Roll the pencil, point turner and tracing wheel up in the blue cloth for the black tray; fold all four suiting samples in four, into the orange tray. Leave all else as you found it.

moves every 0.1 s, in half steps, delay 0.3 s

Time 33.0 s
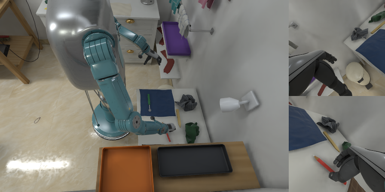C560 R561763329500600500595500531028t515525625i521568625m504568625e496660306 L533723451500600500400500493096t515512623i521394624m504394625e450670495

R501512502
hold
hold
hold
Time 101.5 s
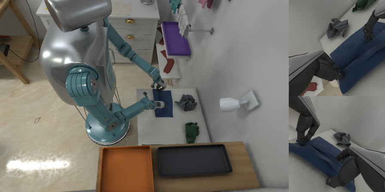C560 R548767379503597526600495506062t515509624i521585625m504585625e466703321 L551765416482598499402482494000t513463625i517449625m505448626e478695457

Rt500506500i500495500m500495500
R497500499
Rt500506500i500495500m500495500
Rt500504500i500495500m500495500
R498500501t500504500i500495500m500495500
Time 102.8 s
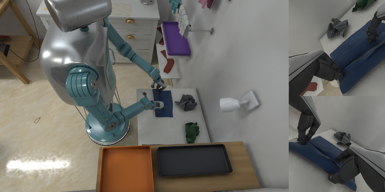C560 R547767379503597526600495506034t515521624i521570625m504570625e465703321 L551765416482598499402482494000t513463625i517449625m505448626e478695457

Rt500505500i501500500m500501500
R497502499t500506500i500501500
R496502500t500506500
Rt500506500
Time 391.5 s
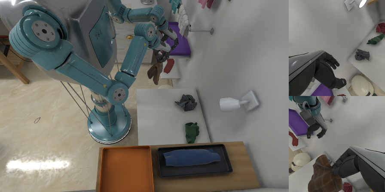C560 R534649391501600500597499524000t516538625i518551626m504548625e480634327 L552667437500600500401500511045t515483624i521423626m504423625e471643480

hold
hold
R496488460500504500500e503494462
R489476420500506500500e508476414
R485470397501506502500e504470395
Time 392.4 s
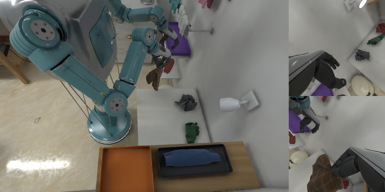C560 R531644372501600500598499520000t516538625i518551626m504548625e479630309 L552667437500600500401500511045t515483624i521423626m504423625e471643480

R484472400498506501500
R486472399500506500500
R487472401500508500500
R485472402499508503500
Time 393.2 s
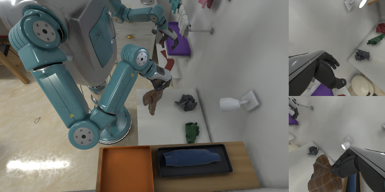C560 R525632331500600500600500510000t516538625i518551626m504548625e462621279 L552667437500600500401500511045t515483624i521423626m504423625e471643480

R464494424500506500500
R460500428498506501500
R460500428498506501500
R460500428500506500500
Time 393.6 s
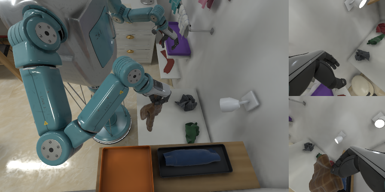C560 R520628312500600501600500505000t516538625i518551626m504548625e446613268 L552667437500600500401500511045t515483624i521423626m504423625e471643480

R460500430500506500500
R461500432498506501500e423488499
R460500430498506501500
R459500426501506502500
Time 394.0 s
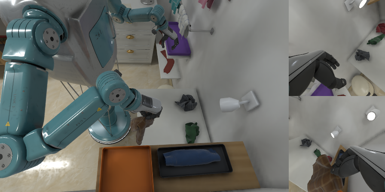C560 R512628297500600500600500500000t516538625i518551626m504548625e427602261 L552667437500600500401500511045t515483624i521423626m504423625e471643480

R460500428501506502500
R461504441498504501500
R463510451
R464512457
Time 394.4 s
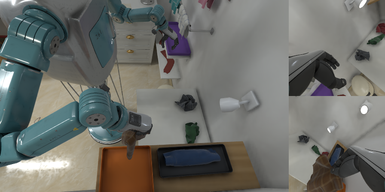C560 R503628282500600501600500497000t516538625i518551626m504548625e415609266 L552667437500600500401500511045t515483624i521423626m504423625e471643480

R465512461
R467510460
R466510458
R467510460
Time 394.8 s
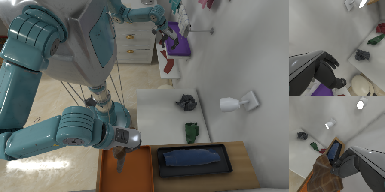C560 R495630272500600500600500496000t516538625i518551626m504548625e408615272 L552667437500600500401500511045t515483624i521423626m504423625e471643480

R469510464
R481506476
hold
R500500500
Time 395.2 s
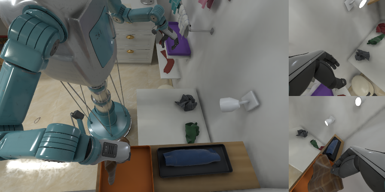C560 R489632264500600500600500496000t516538625i518551626m504548625e403618276 L552667437500600500401500511045t515483624i521423626m504423625e471643480

hold
hold
hold
hold
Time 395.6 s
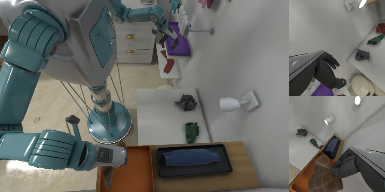C560 R488633263500600500600500496000t516538625i518551626m504548625e403619276 L552667437500600500401500511045t515483624i521423626m504423625e471643480

R500500500
hold
hold
hold
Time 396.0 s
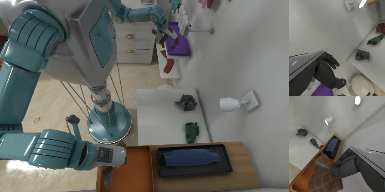C560 R488633263500600500600500496000t516538625i518551626m504548625e403619276 L552667437500600500401500511045t515483624i521423626m504423625e471643480

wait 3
R493508499501500506500
R485516496501500513500
R482520495500500515500
R482520495500500515500
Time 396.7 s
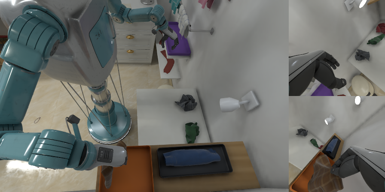C560 R486634263497600500600503496000t516538625i518551626m504548625e403618276 L552667437500600500401500511045t515483624i521423626m504423625e471643480

R482520495501500517500
R483520496501500517500
R490524498500500515500
R495528498500500515500
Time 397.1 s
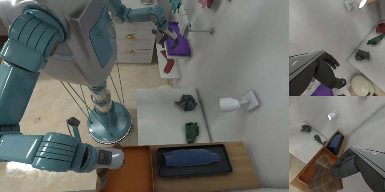C560 R483638262487599500599513496000t516538625i518551626m504548625e402616275 L552667437500600500401500511045t515483624i521423626m504423625e471643480

R497528497502500514500
R498528496501500513500
R509526496500500511500
R518524496500500509500
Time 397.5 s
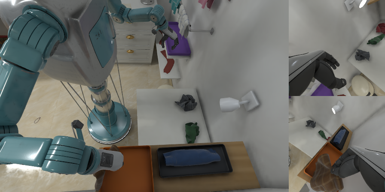C560 R481643261476597501597524496000t516538625i518551626m504548625e403614273 L552667437500600500401500511045t515483624i521423626m504423625e471643480

R523522497501500506500
R523522498500500504500
R523522498500500504500
R523522497501500506500
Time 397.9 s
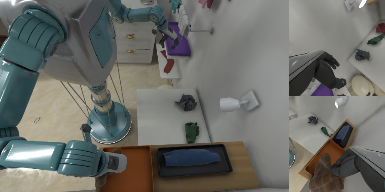C560 R483648260469595501595531496000t516538625i518551626m504548625e407611270 L552667437500600500401500511045t515483624i521423626m504423625e471643480

R525526498501500506500
R529530496500500504500
R529532496500500504500e532482484
R529530496501500506500
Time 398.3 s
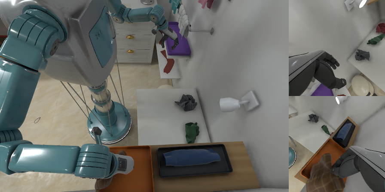C560 R488653260465594502593535497000t516538625i518551626m504548625e412608266 L552667437500600500401500511045t515483624i521423626m504423625e471643480

R529530496501500506500
R527528497500500504500
R516518497
R506506499
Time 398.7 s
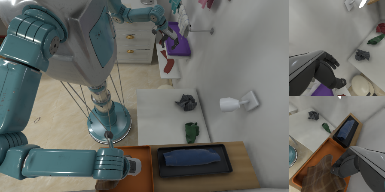C560 R494660259460592502592540497000t516538625i518551626m504548625e420605263 L552667437500600500401500511045t515483624i521423626m504423625e471643480

hold
hold
R509506500501500502500
R519510498
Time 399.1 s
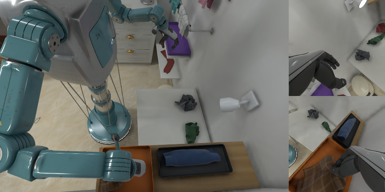C560 R496662259459591502591541497000t516538625i518551626m504548625e423606263 L552667437500600500401500511045t515483624i521423626m504423625e471643480

R523512498499502503500
R523512498499500503500
R523512498500500504500
R523510498
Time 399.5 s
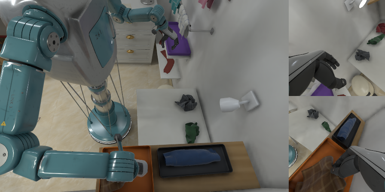C560 R500664259458591502591542496000t516538625i518551626m504548625e426608263 L552667437500600500401500511045t515483624i521423626m504423625e471643480

R523512497
R521516497
R521516497
R520514500
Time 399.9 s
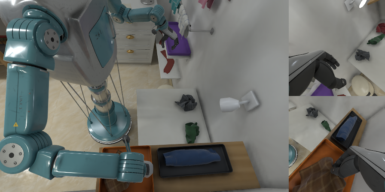C560 R505667258456590502590544496000t516538625i518551626m504548625e433611265 L552667437500600500401500511045t515483624i521423626m504423625e471643480

R513510499
hold
hold
hold
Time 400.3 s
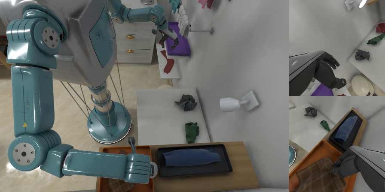C560 R508669258456590502590544496000t516538625i518551626m504548625e437614267 L552667437500600500401500511045t515483624i521423626m504423625e471643480

R495472502499500492500
R486444504500500485500
R483432505500500480500
R481432506500500480500
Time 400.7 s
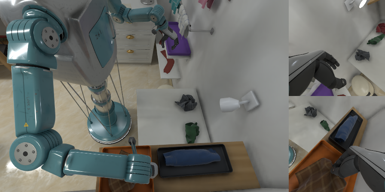C560 R508667258458591502591542496000t516538625i518551626m504548625e435613266 L552667437500600500401500511045t515483624i521423626m504423625e471643480

R484426507499500478500
R486420508499500474500
R484416509499500472500
R482416508499500474500
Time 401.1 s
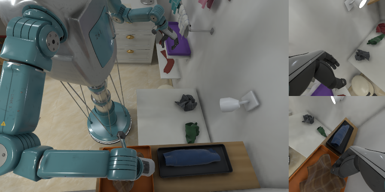C560 R504653259472596501596528496000t516538625i518551626m504548625e423604262 L552667437500600500401500511045t515483624i521423626m504423625e471643480

R483416505499500474500
R487422510499500474500
R504452538499500483500
R522482569
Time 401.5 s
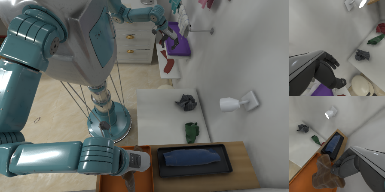C560 R502635261492600500600508496000t516538625i518551626m504548625e414608265 L552667437500600500401500511045t515483624i521423626m504423625e471643480

R531496585
R534498588
R534498588
R533498586502500499500
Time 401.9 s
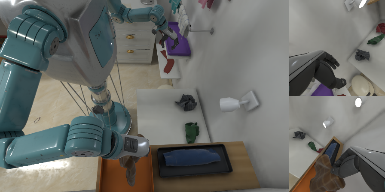C560 R505629273500600499600500496000t516538625i518551626m504548625e415608265 L552667437500600500401500511045t515483624i521423626m504423625e471643480

R529498577
R525498566e551470486
R524498564e562530506
R529498575e582570523
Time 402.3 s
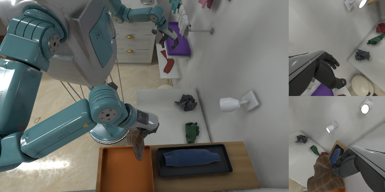C560 R512628291500600500600500496000t516538625i518551626m504548625e424597259 L552667437500600500401500511045t515483624i521423626m504423625e471643480

R533500584e598570533
R533506590500502500500e601558541
R531512591
R529514590500502500500
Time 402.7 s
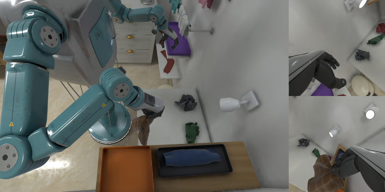C560 R517628306500600500600500496000t516538625i518551626m504548625e441606263 L552667437500600500401500511045t515483624i521423626m504423625e471643480

R528516588502502499500
R530516587502504499500
R531516589
R531516589500502500500
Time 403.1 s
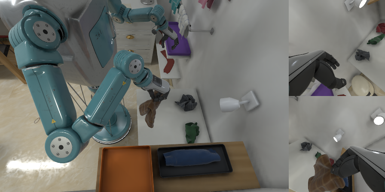C560 R524631325500600500600500494000t516538625i518551626m504548625e460617275 L552667437500600500401500511045t515483624i521423626m504423625e471643480

R531516589500502500500
R530514587500504500500
R528514588
R530516587499504498500
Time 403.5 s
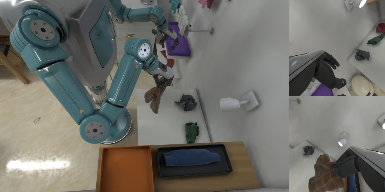C560 R530634344500600500600500492000t516538625i518551626m504548625e475622290 L552667437500600500401500511045t515483624i521423626m504423625e471643480

R526514578
R514508546
hold
hold
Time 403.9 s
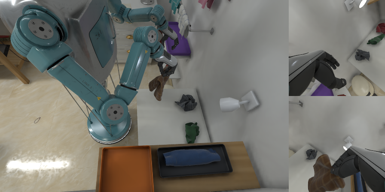C560 R536637362500600500599500489000t516538625i518551626m504548625e484624307 L552667437500600500401500511045t515483624i521423626m504423625e471643480

hold
hold
hold
hold
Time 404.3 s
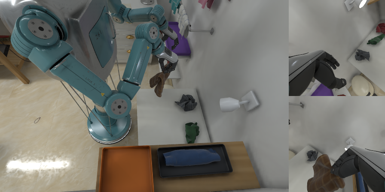C560 R536638364500600500599500489000t516538625i518551626m504548625e485624308 L552667437500600500401500511045t515483624i521423626m504423625e471643480

hold
hold
hold
hold
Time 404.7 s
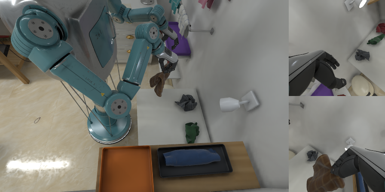C560 R537638364500600500599500489000t516538625i518551626m504548625e485624308 L552667437500600500401500511045t515483624i521423626m504423625e471643480

hold
hold
hold
hold
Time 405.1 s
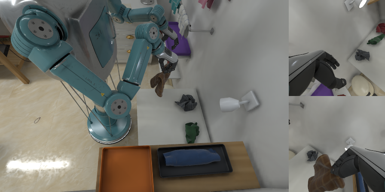C560 R537638364500600500599500489000t516538625i518551626m504548625e485624308 L552667437500600500401500511045t515483624i521423626m504423625e471643480

hold
L499500498498500501500t500499500i500502500
L495498489487498501500t500495500i500505500m500505500
L491496480474498501500
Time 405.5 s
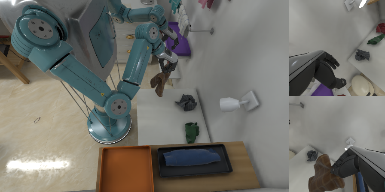C560 R537638364500600500599500489000t516538625i518551626m504548625e485624308 L552667437500600500401500511045t515483624i521423626m504423625e471643480

L487496475465496500500t500499500i500502500m501500500
L486496473463496501500t500495499i500505499m500501499
L488498473463496501500t500499500i500501500m500502500
L489498474465498500500t500496499i500504499m500502500
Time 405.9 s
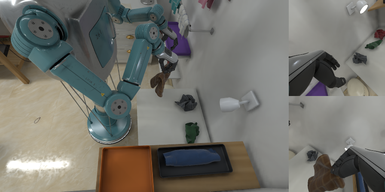C560 R537638364500600500599500489000t516538625i518551626m504548625e485624308 L550666433500599484400501509037t515479624i521428626m504427625e468644479

L488498473465496500500t501491499i500506499m500504500
L488498473466496502500t500500501i500499500m500501500
L488498473466496502500t500503501
L488498473465496500500t499505501
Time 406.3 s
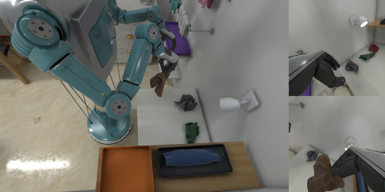C560 R537638364500600500599500489000t516538625i518551626m504548625e485624308 L548665426500591459400503506030t516475624i521432625m504429625e461646477

L488500473463496501500m500499500
L486500473463498501500
L488498473465498500500
L488500473465496500500
